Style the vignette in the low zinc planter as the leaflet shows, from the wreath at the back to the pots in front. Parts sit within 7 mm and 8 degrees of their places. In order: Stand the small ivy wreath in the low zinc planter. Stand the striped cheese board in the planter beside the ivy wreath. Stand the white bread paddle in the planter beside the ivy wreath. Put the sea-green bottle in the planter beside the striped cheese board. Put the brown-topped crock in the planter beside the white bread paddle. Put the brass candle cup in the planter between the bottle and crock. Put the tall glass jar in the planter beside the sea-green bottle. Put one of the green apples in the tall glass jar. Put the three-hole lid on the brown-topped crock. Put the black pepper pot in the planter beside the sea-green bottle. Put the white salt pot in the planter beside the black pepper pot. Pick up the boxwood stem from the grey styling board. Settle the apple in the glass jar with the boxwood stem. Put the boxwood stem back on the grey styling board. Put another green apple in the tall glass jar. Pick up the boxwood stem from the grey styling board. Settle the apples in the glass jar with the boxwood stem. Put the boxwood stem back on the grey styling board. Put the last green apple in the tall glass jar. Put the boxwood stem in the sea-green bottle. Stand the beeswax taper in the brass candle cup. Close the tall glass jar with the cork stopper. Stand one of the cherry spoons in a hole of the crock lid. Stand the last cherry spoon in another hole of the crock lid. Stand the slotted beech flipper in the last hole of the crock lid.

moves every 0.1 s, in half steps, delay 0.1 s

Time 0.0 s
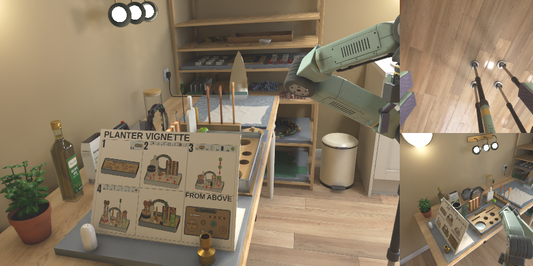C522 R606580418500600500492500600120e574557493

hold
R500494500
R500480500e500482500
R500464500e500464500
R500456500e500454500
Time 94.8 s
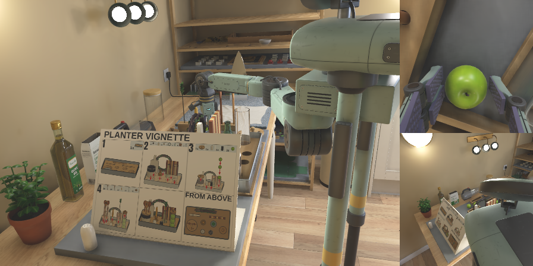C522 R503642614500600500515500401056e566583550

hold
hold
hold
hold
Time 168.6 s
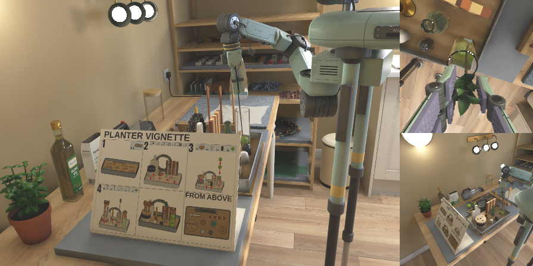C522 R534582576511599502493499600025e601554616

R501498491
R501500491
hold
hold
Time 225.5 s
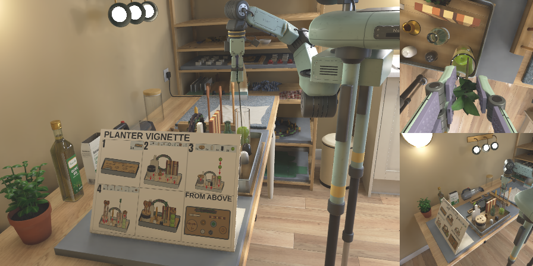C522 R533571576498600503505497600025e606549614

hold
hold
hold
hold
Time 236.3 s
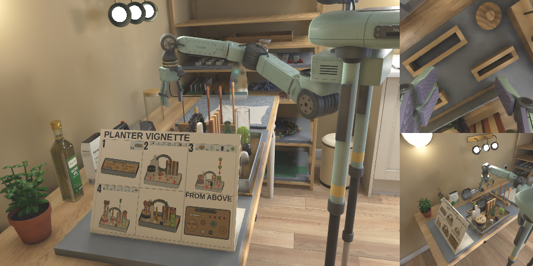C522 R465600600497600503575501566072e555558606

R482556411497496498500
R481558409497496498500
R482560411497496498500
R487558422498496496500
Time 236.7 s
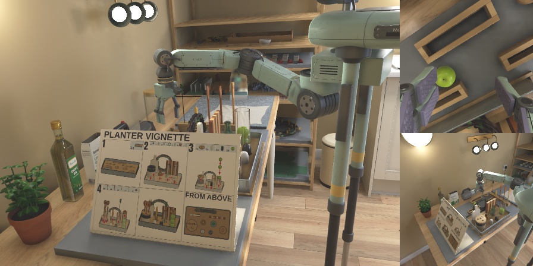C522 R462613580499600501573500568072e550563604

R488560435
R490554453
R494546470
R498534484
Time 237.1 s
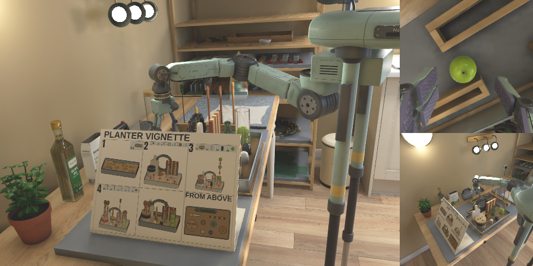C522 R459625568500600501572499569072e543569601

R499520494
R498510499
hold
hold
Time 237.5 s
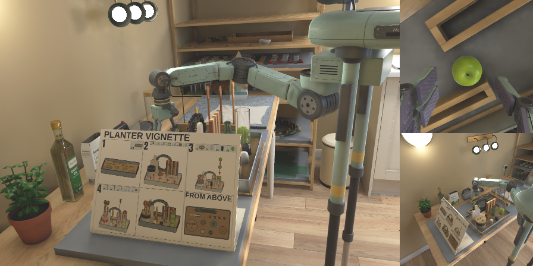C522 R459629567500600500572500569072e542571601

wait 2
R502504501500494500500
R502508501500490500500
R502516501500486500500
R501520498500482500500
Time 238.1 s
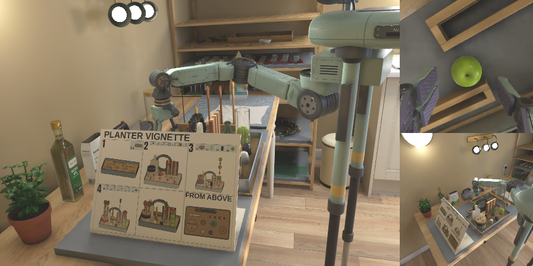C522 R459629567500600500570500572072e543572601

R501524498500476500500
R501526498500474500500
R502526501499476502500
R502524501499480502500
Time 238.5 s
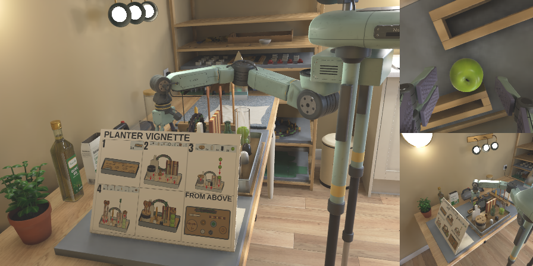C522 R459634566500600500557500582072e543574602

R502526501500486500500
R501530498500492500500
R500526500
R499518502
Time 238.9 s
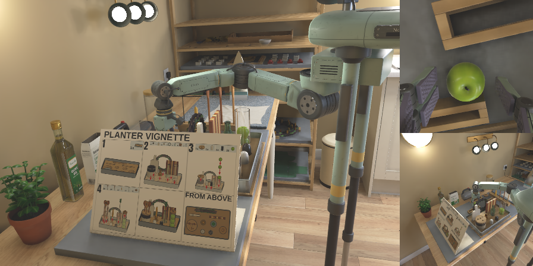C522 R460640566500600500548500588072e543578603

hold
hold
R501500498500500500463
hold
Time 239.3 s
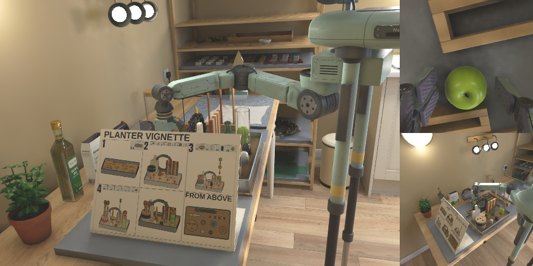C522 R460642567499600500548500588072e543579603

R500500500
hold
hold
hold
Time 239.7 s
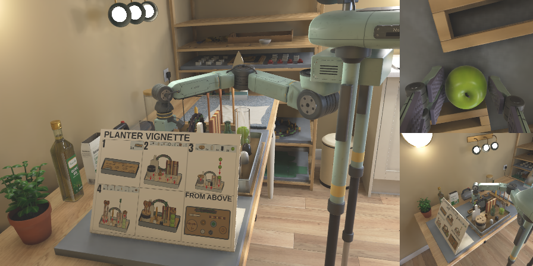C522 R460642567499600500548500588051e543579603

hold
hold
hold
hold
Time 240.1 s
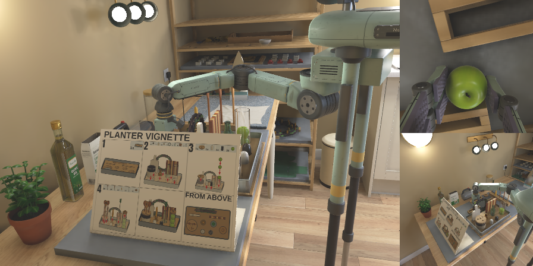C522 R460642567500600500548500588046e543579603

hold
hold
R500490500
R500476500
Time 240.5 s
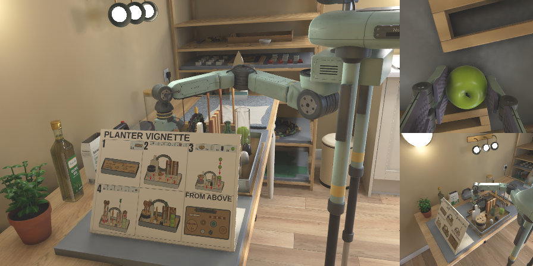C522 R460642567500600500548500588045e543579603

R502454501
R502432501
R504412501500502500500
R507402500499504497500
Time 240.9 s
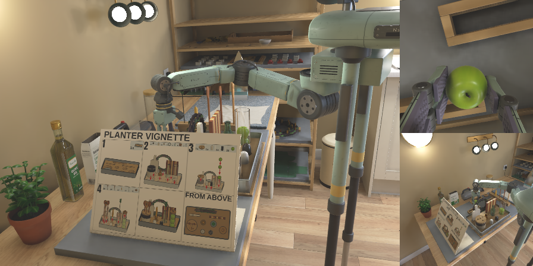C522 R460631567499600500548501588045e543574602

R513394502499504497500
R519394503500504500500
R531398504500504500500
R541406503500504500500
